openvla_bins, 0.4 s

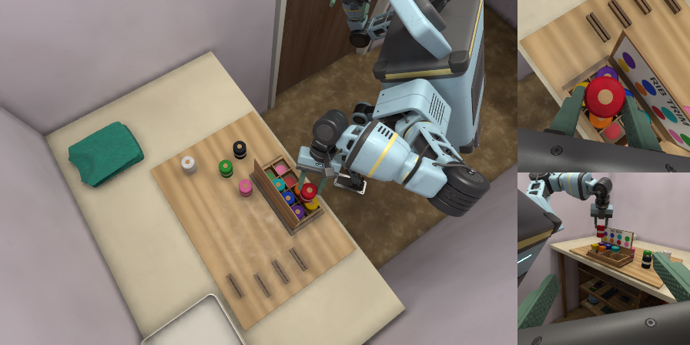R 305 -553 1057, -26 90 -35, -92 -34 -19, 110. L 147 44 891, -13 74 66, -97 -24 7, 44. Base. Camera 1051, 1 -33 -94

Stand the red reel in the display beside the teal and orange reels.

128 128 128 128 128 128 255 107 82 160 128 128 128 80 128 128 128
